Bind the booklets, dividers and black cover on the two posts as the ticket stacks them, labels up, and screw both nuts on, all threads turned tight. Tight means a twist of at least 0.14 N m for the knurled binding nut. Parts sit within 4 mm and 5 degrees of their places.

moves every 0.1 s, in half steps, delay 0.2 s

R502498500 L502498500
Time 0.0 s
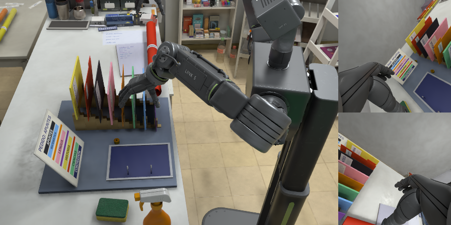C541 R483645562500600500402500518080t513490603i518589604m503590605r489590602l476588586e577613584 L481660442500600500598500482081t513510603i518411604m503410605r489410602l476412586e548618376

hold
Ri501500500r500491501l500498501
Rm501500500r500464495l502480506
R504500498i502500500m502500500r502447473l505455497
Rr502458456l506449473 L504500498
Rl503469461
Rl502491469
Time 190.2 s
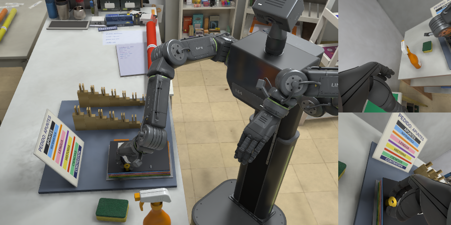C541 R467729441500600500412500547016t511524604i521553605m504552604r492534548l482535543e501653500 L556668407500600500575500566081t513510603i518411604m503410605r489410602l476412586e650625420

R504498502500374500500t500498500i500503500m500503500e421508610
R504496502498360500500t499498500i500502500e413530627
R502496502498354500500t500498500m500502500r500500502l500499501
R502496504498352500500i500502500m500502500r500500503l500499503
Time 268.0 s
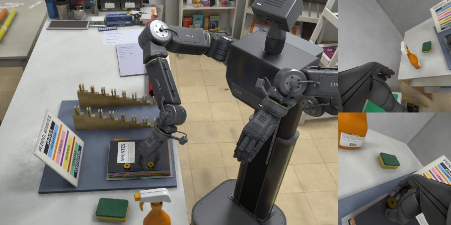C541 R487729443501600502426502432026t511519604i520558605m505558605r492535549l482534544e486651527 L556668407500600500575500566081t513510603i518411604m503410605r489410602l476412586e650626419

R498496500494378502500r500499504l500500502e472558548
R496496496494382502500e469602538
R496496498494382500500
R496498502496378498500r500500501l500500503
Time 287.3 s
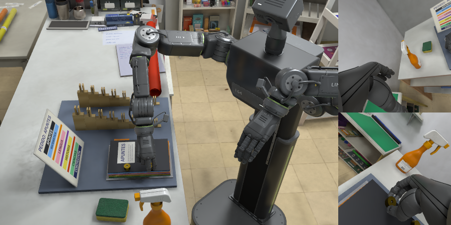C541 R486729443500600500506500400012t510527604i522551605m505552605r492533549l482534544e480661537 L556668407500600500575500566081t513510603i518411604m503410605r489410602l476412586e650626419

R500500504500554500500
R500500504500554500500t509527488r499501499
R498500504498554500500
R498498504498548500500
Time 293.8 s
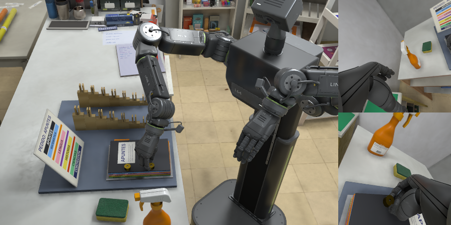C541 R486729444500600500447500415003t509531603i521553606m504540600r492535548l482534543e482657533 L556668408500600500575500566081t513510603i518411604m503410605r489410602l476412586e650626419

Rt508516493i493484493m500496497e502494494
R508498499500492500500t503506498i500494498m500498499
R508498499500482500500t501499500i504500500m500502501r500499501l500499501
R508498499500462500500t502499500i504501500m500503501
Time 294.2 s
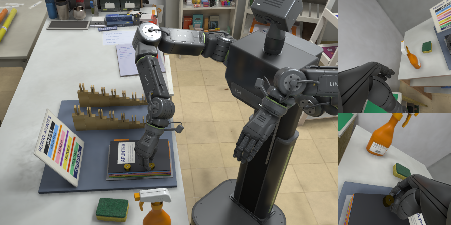C541 R486729444500600500447500415001t507532602i520553606m504539601r492535547l482535543e482657532 L556668408500600500575500566081t513510603i518411604m503410605r489410602l476412586e650626419

R508498499500444500500t502499500i502501500m500504501
R506498498500430500500t502498500i501501499m500505501
R506498498500426500500t502494501i500503499m500511503r500500501l500500501
R506496498498438500500t503490501i498505498m500520504r500500503
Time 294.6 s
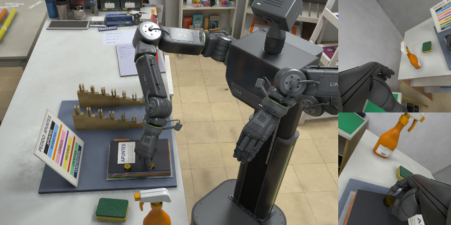C541 R486729444500600501465501406005t508530603i525556606m504540600r492534548l482534544e482657535 L556668408500600500575500566081t513510603i518411604m503410605r489410602l476412586e650626419

R506496497498454500500t503492501i495504499m501524505r500499503l501499504e496516506
R506496497498472500500t503495501i495502500m501521504r500500505l500500503
Ri497499501m501506502l500500503
Rm500497501
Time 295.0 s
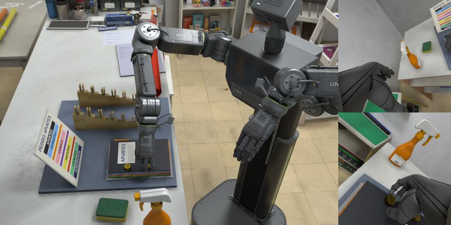C541 R486729443500600501497501400027t511521604i522561605m505561604r492534551l482534546e481659536 L556668407500600500575500566081t513510603i518411604m503410605r489410602l476412586e650626419

Rt501504500m500497500r500500502l501499503
Ri500494500m500494500
Rm500494500
Rt500503501i500494500
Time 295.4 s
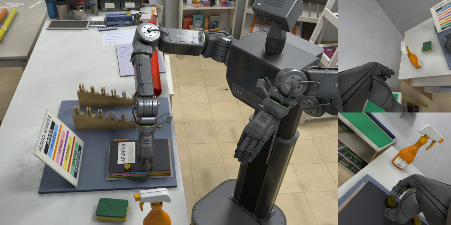C541 R486729443500600500501500400026t512522604i520559606m505562606r492534555l482533549e481660536 L556668407500600500575500566081t513510603i518411604m503410605r489410602l476412586e650626419

Rt500503500i500499499m500494499
Rt500503500m500494499
Rt500500499m500494500
Rm500498500
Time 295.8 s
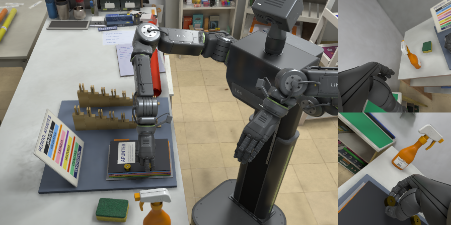C541 R486729443500600500500500400017t513525605i520555605m505554605r492534555l482533550e481660536 L556668407500600500575500566081t513510603i518411604m503410605r489410602l476412586e650626419

Rt501511497i499495499m500496498r500500499l500500499
Rt502521493i498490497m500491495r500500497l500500498
R502500502500502500500i498490497
R502498502498514500500l501500498
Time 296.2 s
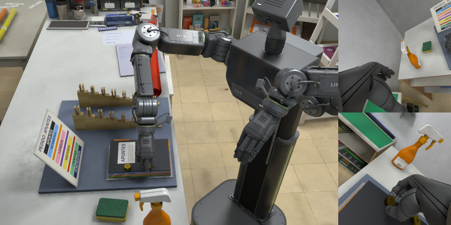C541 R486729443500600500500500400013t512527604i520555605m505552605r492534554l482533549e481660536 L556668407500600500575500566081t513510603i518411604m503410605r489410602l476412586e650626419

R502498502500526500500t503519493i499489497m499491496r500500498l501500498
R502498502500536502500r499500498
R502500502500542502500t504520492i498489497r499500498l500500498
R502500502500544500500t505522491i497487496m500491496r500500498l500500498e509480483
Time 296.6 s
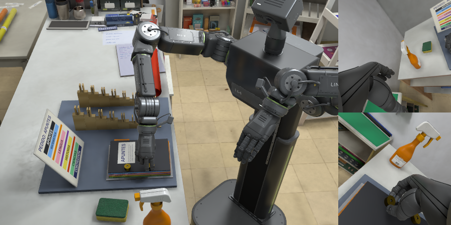C541 R486729443500600500489500401012t511528604i521554605m505550604r492534551l483533547e481658536 L556668407500600500575500566081t513510603i518411604m503410605r489410602l476412586e650626419

R502500502500542500500t506523490r500500498
R500500500500532500500t507526488i497485494m500490495r500501498l500500498
Rt508526488m500489495r500501498
R500500502t510526488l500501499
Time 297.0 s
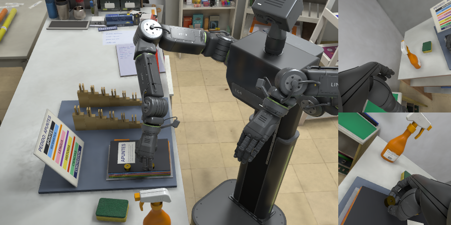C541 R486729443500600500468500405010t508529603i521554605m505550604r492534549l482533545e482655534 L556668407500600500575500566081t513510603i518411604m503410605r489410602l476412586e650626419

Ri497486495r500501499l500501499
hold
hold
R502500502500514500500t511527488r499501499l500501499
R500500502500530500500
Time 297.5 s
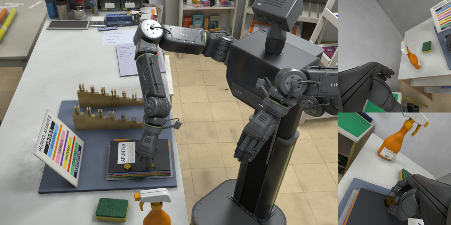C541 R486729443500600500465500406010t508529603i522553605m505550604r492535548l482534543e483655533 L556668407500600500575500566081t513510603i518411604m503410605r489410602l476412586e650626419

R500500502500542500500t512527488
R500500500500544500500t513526487i495485494
R502500500500532500500
Ri497483493m499497498
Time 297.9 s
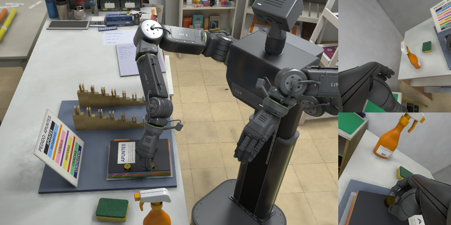C541 R486729443500600500454500411009t508529603i522554605m505549604r491536547l482535542e483655532 L556668408500600500575500566081t513510603i518411604m503410605r489410602l476412586e650626419

Rt512524488i498482493m500504502
hold
Rt512523489m500497499
hold
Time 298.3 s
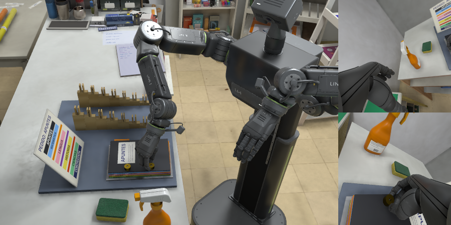C541 R486729444500600500442500419004t510532603i521554605m505543602r491536547l482535542e483655531 L556668408500600500575500566081t513510603i518411604m503410605r489410602l476412586e650626419

R506498497500500500500t510518492i497487495m500497498
Rt504506498i499495499m500502501
Rt500499500i500501500m500504502
Rt500499500i500501500m500505502
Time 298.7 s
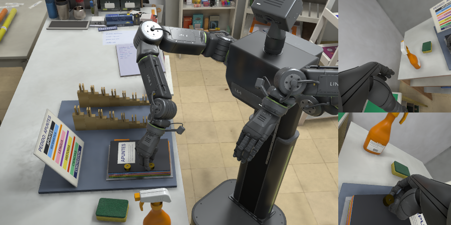C541 R486729444500600500441500419004t509531603i521554605m505541600r491536547l482535542e483655531 L556668408500600500575500566081t513510603i518411604m503410605r489410602l476412586e650626419

Rt501499500i500502500m500505501
Rt502499500i500502500m500505501
R504498498t503494500i500505500m500510502r500499501l500500501
Rt505491501m501514503l501498502
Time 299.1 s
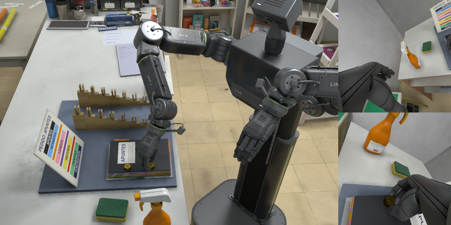C541 R486729444500600500441500419010t508528603i521556605m505545602r491536547l482535542e483655530 L556668408500600500575500566081t513510603i518411604m503410605r489410602l476412586e650626419

Rt506490501i499502500m501515503r500499505l500499503
Rt504494501i499499500m501507502r500499504l501498503
Rt501499501i499499500m500501501l500499504
Rm500498500r501498503
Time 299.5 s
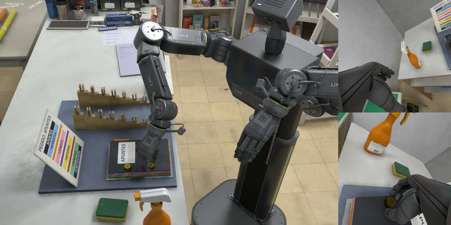C541 R486729443500600500441500419029t513518604i520560605m505561605r491534551l482533545e483655530 L556668407500600500575500566081t513510603i518411604m503410605r489410602l476412586e650626419

Rt499502500l500500503
Rr500500502
Rr500501502
hold
hold
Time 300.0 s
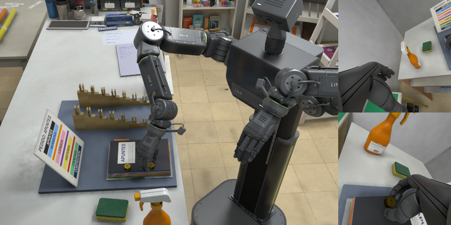C541 R486729443500600500442500419027t513520604i520559605m505559605r492533555l482533549e483655530 L556668407500600500575500566081t513510603i518411604m503410605r489410602l476412586e650626419

R504498502500494500500e502494498
R504498500500484500500
R504498500500466500500
R504498500500448500500
R502498502500436500500
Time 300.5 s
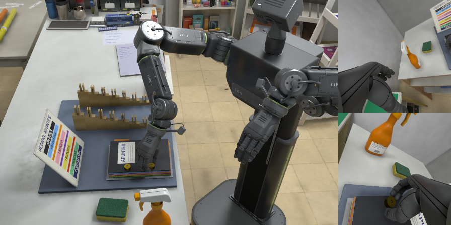C541 R487729443500600500446500416027t513520604i520559605m505559605r492534555l482533550e483654531 L556668407500600500575500566081t513510603i518411604m503410605r489410602l476412586e650626419

R502498504498434500500e495502518
R500498502498444500500
R500498502498460500500
R500498502498476500500
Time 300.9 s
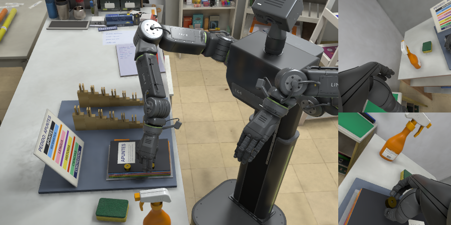C541 R487729443500600501476501403027t513520604i520559605m505559605r492534555l482533550e482655534 L556668407500600500575500566081t513510603i518411604m503410605r489410602l476412586e650626419

hold
hold
Rt500502500i500498500m500497500
Rt500504500i500495500m500495500
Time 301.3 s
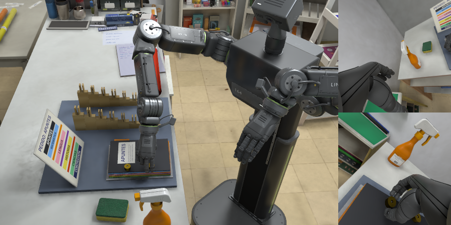C541 R487729443500600500490500401027t513520604i520559605m505559605r492534555l482533550e482656535 L556668407500600500575500566081t513510603i518411604m503410605r489410602l476412586e650626419

Rt500504500m500495500
Rt500504500i500495500m500495500
Rt500504500i500495500m500495500
Rt500499500i500499500m500499500
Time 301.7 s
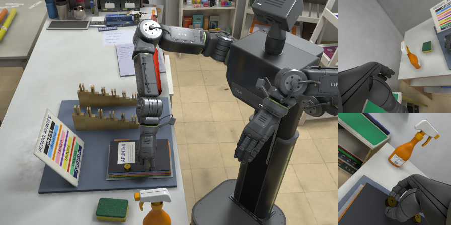C541 R487729443500600500490500401019t513523604i520555605m505554605r492534555l482533550e482656535 L556668407500600500575500566081t513510603i518411604m503410605r489410602l476412586e650626419

Rt501510497i499495498m500495497r500500499
Rt502521492i498490496m499490495r500500498l501501498
R502498502500502500500t503528488i498486495m499487494r500500497
R502498502500514500500e500502496
R504498502500528500500t505526489i498486495m499487494r500500498l500500498e500504496
R504498502500540500500t504519493i498489496m500490496r500500498
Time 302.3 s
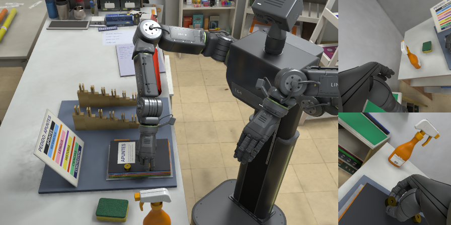C541 R487729443500600500489500401013t512526604i520553605m505552605r492534553l482533548e482656535 L556668407500600500575500566081t513510603i518411604m503410605r489410602l476412586e650626419

R504498502500546500500t505518494i497490497m500491497r500500498l500500498
R504498500500548500500t506521492i497489496m500490495r500500498l500500498
R504498500500548502500t507524490i497487495m500488494r500500498
R502500500500548502500t507527488i497486494m500486493r500501498l500501498
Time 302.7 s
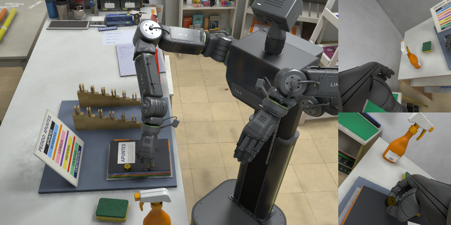C541 R487729443500600500469500405013t510526604i521552605m505552605r492534550l482534546e482656534 L556668407500600500575500566081t513510603i518411604m503410605r489410602l476412586e650626419

R500498500500544500500i497487495
R500498502498532500500t508527488
R500498502t510527488r499501499l500501499
hold
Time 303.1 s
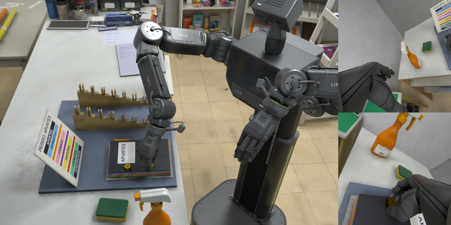C541 R487729443500600500446500416012t508526603i520551604m505552605r492534548l482534544e483656531 L556668407500600500575500566081t513510603i518411604m503410605r489410602l476412586e650626419

R500498502500504500500
Rt512527488m499485493r500501499
hold
R500498502500502500500
